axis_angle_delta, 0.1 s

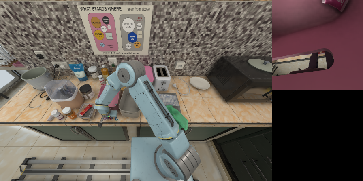R 332 402 869, 0 0 -100, -1 -100 0, 16. Base. Head 0 49. Camera 18 184 1557, 66 0 -75, 0 -100 0

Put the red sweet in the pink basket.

position: 0.0 0.0 1.1; rotation: -0.95 0.21 0.23 0.1; gripper: 0.0
